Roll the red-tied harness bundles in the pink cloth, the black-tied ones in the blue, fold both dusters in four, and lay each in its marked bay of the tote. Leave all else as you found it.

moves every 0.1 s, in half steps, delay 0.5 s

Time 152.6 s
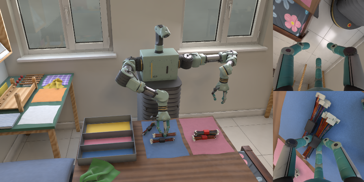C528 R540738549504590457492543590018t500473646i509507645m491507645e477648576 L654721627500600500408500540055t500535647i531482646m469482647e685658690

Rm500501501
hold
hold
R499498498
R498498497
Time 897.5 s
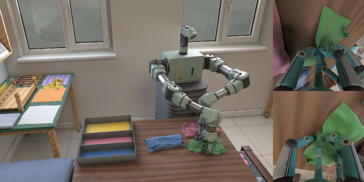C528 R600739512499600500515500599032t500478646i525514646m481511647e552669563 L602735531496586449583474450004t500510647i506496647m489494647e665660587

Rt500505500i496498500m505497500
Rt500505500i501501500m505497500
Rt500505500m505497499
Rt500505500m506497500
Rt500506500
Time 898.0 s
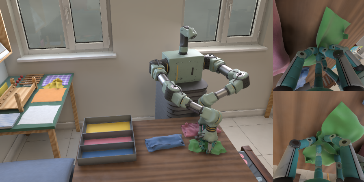C528 R600739512499600500515500599022t500484647i521512646m486508647e552669563 L602735531496586449582474450004t500510647i506496647m489494647e665660587

Rt500506499i502501501m506496499
Rt500507499m501498499
Rt500511494i490494496m514491491
Rt500520487i479488489m525484481
Rt500526481i471483481m533479471
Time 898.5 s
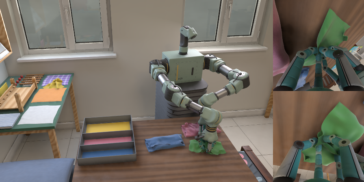C528 R600739512499600500515500599013t500490647i521512646m491506648e552669563 L602735531496586449583474450004t500510647i506496647m489494647e665660587

Rt500526482i476486484m532479472
Ri480489488
Rt500525483m531479473
hold
hold
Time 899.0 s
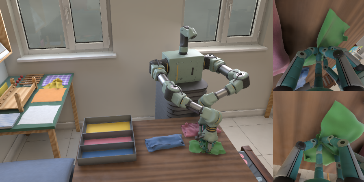C528 R600739512500600500515500599004t500493647i513507642m493507647e552669563 L602735531496586449583474450004t500510647i506496647m489494647e665660587

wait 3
R498498504 L499494503
R498490504 L499492503
R498480504 L499486503
R499470503 L497480502
R499462503500498500500 L497474502
R502456503 L496472505
R503456505500494500500 L496470505
R503456505500494500500 L496468505
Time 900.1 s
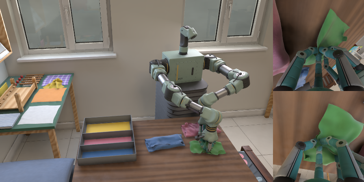C528 R600738512500600500515500599003t500493647i511506641m494507647e552668562 L602735531496586449583474450004t500510647i506496647m489494647e665660587

R503456505500492500500 L496464505
R503458505500490500500 L496462505
R503458505500490500500 L496460505
R503458505500490500500 L496458505
R502464506500492500500 L498462504
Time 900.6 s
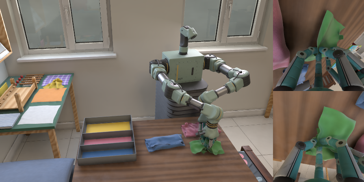C528 R601731512500600500512500599003t500493647i511506641m494507647e551663562 L602730531496586449583474450004t500510647i506496647m489494647e665657587

R502472506500494500500 L498468504
R500480504 L498480504
hold
L499494503
hold
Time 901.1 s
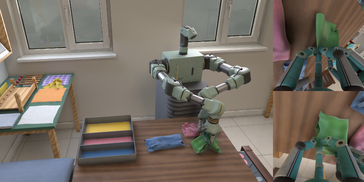C528 R602723512500600500506500600003t500493647i511506641m494507647e552659562 L601722532496586449582474450004t500510647i506496647m489494647e665652588

hold
hold
hold
R496498505
hold
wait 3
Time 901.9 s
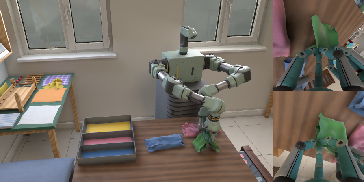C528 R602721512500600500505500600003t500493647i511506641m494507647e552657563 L601721532496586449583474450004t500510647i506496647m489495647e666650588

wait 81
R499488503 L499488503
R499478503 L499476503
R499460503 L499458503e498470504
R499446506 L499446503
R499438506 L499438503
R499436506 L499436503
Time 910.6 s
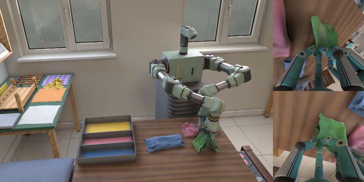C528 R601721512500600500505500600003t500493647i511506641m494507647e551657562 L601720532496586449583474450004t500510647i506496647m489495647e666650588

R498444504 L501444502
R500454504 L501456502
R499470503 L501470502
hold
hold
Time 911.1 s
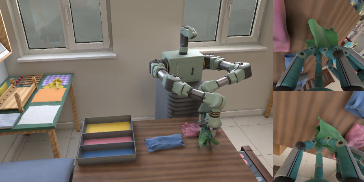C528 R601712512500600500505500600003t500493647i511506641m494507647e552652563 L600711532496586449582474450004t500510647i506496647m489495647e666643589

hold
hold
hold
hold
hold
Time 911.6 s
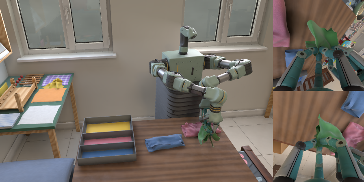C528 R602707512500600500505500600003t500493647i511506641m494507647e553648564 L601706532496586449583474450004t500510647i506496647m489495647e666640590

hold
hold
hold
hold
R499498506
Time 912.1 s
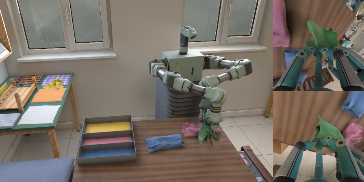C528 R602707512500600500505500600003t500493647i511506641m494507647e553648564 L601706532496586449583474450004t500510647i506496647m489495647e666640590

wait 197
R517498504500500496500 L517498504501500494500
R537498505500500488500 L537498502502500489500
R563498505501500480500 L563496502501500480500
R580498506503500472500 L580496503503500475500
R587498506504500469500 L586496504504500469500
R583498506503500465500 L583498504504500466500
R570498505503500465500 L573496503505500463500
R560498504503500465500 L560498502505500463500
R547498503503500465500 L546496501505500463500
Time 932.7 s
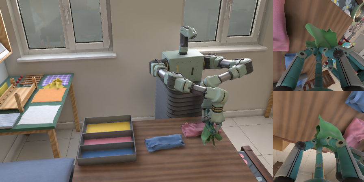C528 R609707512508600501505499600003t500493647i511506641m494507647e557650564 L608706532503587450580468449003t500510647i506496647m489495647e668637591

R535500503503500465500 L536498501503500465500
R524500504503500465500 L526496500503500465500
R514500503503500465500 L517500501503498465500
R505508504502500470500 L504508502502500470500
R495518503502500477500 L494520502500500478500
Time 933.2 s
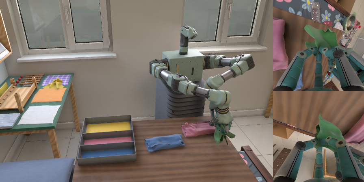C528 R625707513532595504504494600003t500493647i511506641m494507647e562654565 L624706532524585453570451448003t500510647i506496647m489495647e667632593

R488530503 L489532502501500487500
R485534502 L486536500
R488526503 L488528500
hold
hold
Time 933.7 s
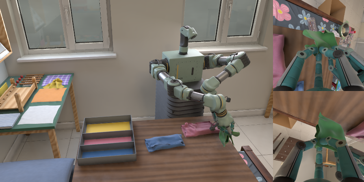C528 R628709513550586506502491600002t500493647i511506641m494507647e553661562 L626708532541579455559439447003t500510647i506496647m489495647e657629591

hold
hold
hold
hold
hold
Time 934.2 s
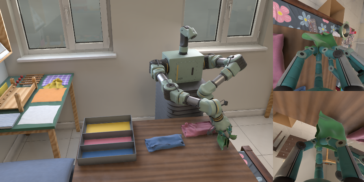C528 R626713512552585507502491600002t500493647i511506641m494507647e549665562 L625712532542579455558439446003t500510647i506496647m489495647e654632589

hold
hold
hold
hold
hold
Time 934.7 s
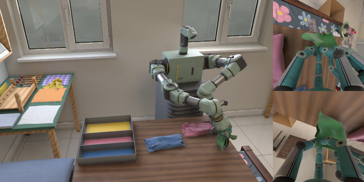C528 R626713512552585507502491600002t500493647i511506641m494507647e549665562 L625712532542579455558439446003t500510647i506496647m489495647e654632589

hold
hold
hold
hold
hold
hold
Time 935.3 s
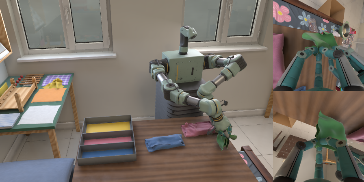C528 R626713512552585507502491600002t500493647i511506641m494507647e549665562 L625712532542579455558439446003t500510647i506496647m489495647e654632589

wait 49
R493504504499500498500 L494504502
R486512504501500497500 L487512501499500498500
R475524502500500496500 L477522501500500496500
R464530499501500494500e471540499 L467530497
R457534499e466538498 L460532497500500496500
R454534499 L455534496501500497500
